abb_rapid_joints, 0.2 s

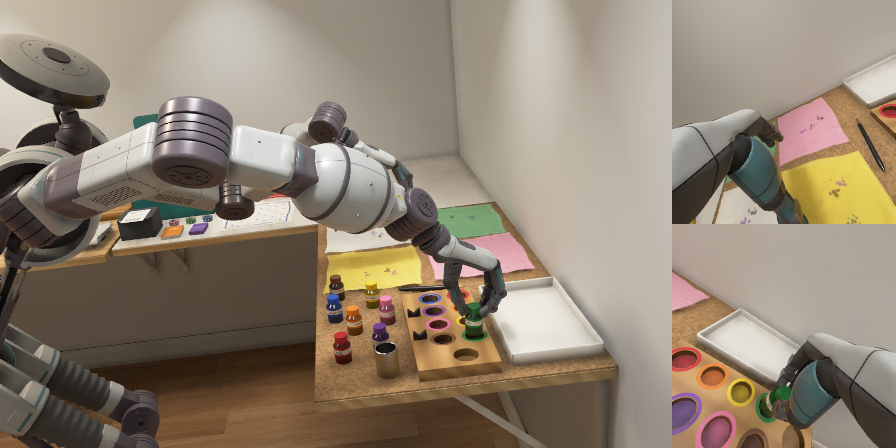R joints -29 135 31 85 78 -30 64, 893 -433 94, 1 1 -100, 98 -22 1, 18, tips 21 34 153, 30 73 155, 6 72 155. L joints 90 20 -43 96 29 -98 42, 854 47 187, 0 0 -100, -100 0 0, 119, tips 22 14 152, 30 -130 154, 6 -130 154. Torso joints 375. Base. Camera 414 -1594 759, 17 92 -34, 97 -23 -13
T_ROB_R: MoveAbsJ [-29.5,135.3,30.7,84.7,78.2,-30.4,63.8], vmax, fine, tool0;
T_ROB_R: g_MoveTo 18.1;
T_ROB_R: Set_thumb [21.3,34.1,153.2];
T_ROB_R: Set_index [30.1,73.3,154.8];
T_ROB_R: Set_middle [6.1,71.9,154.5];
T_ROB_L: MoveAbsJ [90.1,20.1,-42.6,95.8,29.3,-98.2,42.4], vmax, fine, tool0;
T_ROB_L: g_MoveTo 119.0;
T_ROB_L: Set_thumb [21.6,13.5,151.9];
T_ROB_L: Set_index [29.9,-129.6,153.6];
T_ROB_L: Set_middle [5.8,-130.2,154.5];
Set_torso [374.9];
Set_base [0.0,0.0,0.0];

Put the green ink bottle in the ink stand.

T_ROB_R: MoveAbsJ [-29.8,135.3,30.6,84.7,77.7,-30.2,64.2], vmax, fine, tool0;
T_ROB_R: g_MoveTo 3.1;
T_ROB_R: Set_thumb [23.6,46.3,150.2];
T_ROB_R: Set_index [29.4,62.6,150.9];
T_ROB_R: Set_middle [6.2,70.0,154.1];
